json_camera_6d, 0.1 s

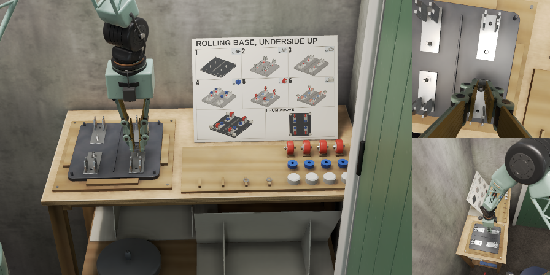R -193 12 1847, 2 82 58, 100 -2 0, 15. Base. Camera 1145, -2 -81 -58
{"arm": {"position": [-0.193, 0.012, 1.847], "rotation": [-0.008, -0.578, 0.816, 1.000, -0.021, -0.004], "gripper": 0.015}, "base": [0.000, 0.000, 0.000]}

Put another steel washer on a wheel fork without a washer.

{"arm": {"position": [-0.192, 0.019, 1.846], "rotation": [-0.008, -0.580, 0.815, 1.000, -0.022, -0.006], "gripper": 0.012}, "base": [0.000, 0.000, 0.000]}
